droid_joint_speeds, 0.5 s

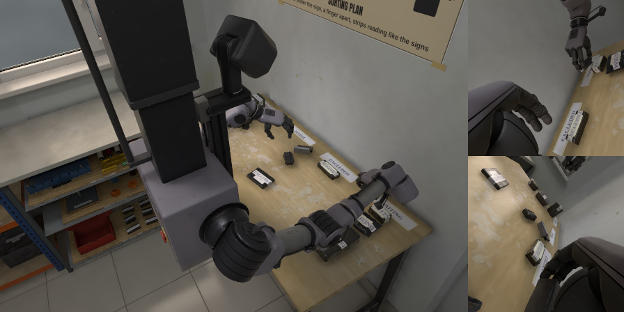R joints 50 -9 52 43 -82 -89, 675 -25 95, 28 24 -93, -5 97 23, 52, tips 15 13 124, 24 80 125, 5 80 125, -12 42 56, -28 39 52. L joints 7 44 131 53 -72 -9, 499 309 224, 31 -3 -95, -75 61 -26, 57, tips 15 -11 124, 24 -83 126, 5 -82 125, -14 -83 122, -36 -83 109. Torso joints 390. Base. Camera -110 -587 1075, 30 69 -66, 88 -47 -9

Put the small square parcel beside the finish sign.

[0.00, 0.00, 0.00, 0.00, 0.00, 0.00, 0.61, 0.000, 0.000, 0.000, 0.000, 0.000, 0.000, 0.000, 0.000, 0.000, 0.000, 0.000, 0.000, 0.000, 0.000, 0.000, 0.00, 0.00, 0.00, 0.00, 0.00, 0.00, 0.00, -0.001, 0.046, -0.002, 0.004, -0.046, -0.003, 0.000, -0.048, 0.000, 0.006, 0.088, -0.105, 0.018, 0.092, -0.088, 0.000, 0.000, 0.000, 0.000]
